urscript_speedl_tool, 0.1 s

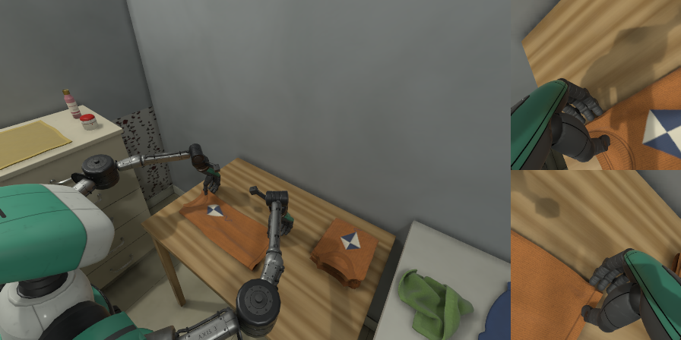R 89 772 578, -22 93 -28, 57 36 74, 31, tips 15 24 124, 21 70 125, 4 70 125, -13 71 122, -28 73 110. L -187 772 800, -20 94 -28, -57 -35 -74, 30, tips 15 -25 124, 21 -69 125, 4 -69 126, -13 -70 122, -28 -72 109. Base. Camera 812, 2 63 78, 100 -3 0

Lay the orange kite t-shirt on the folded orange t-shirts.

speedl(in_tool([-0.002, -0.011, -0.038, -0.51, -0.02, -0.01]), a=5) # right
rq_move(149) # right
set_thumb([0.000, -0.013, 0.000]) # right
set_index([0.000, 0.014, 0.000]) # right
set_middle([0.000, 0.018, 0.000]) # right
set_ring([0.000, 0.014, 0.000]) # right
set_little([0.005, 0.015, 0.000]) # right
speedl(in_tool([0.000, 0.009, -0.040, 0.52, -0.03, 0.01]), a=5) # left
rq_move(156) # left
set_thumb([0.000, 0.018, 0.000]) # left
set_index([0.000, -0.014, 0.000]) # left
set_middle([0.000, -0.019, 0.000]) # left
set_ring([0.000, -0.019, 0.000]) # left
set_little([0.000, -0.019, 0.000]) # left
set_base([0.000, 0.000, 0.00])
